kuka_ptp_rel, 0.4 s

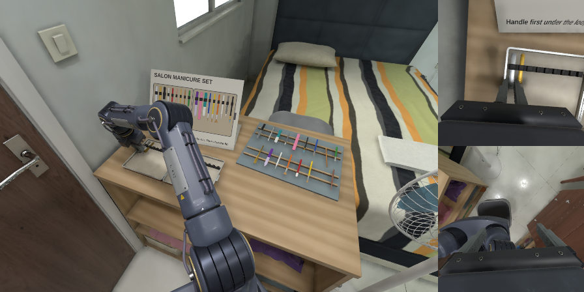R joints 24 -25 26 104 -9 98 -2, 240 -259 322, 0 0 -100, 0 -100 0, 110. L joints 93 43 -35 54 48 69 -80, -74 794 27, 17 17 -97, 73 -68 0, 12. Torso joints 442. Base. Head 67 44. Camera 1 78 659, 28 66 -70, 92 -39 0

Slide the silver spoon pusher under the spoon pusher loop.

L: PTP_REL {A1 0.14, A2 -0.07, A3 -0.01, A4 -0.22, A5 -0.04, A6 0.27, A7 0.06}
L: GRIP(27.4)
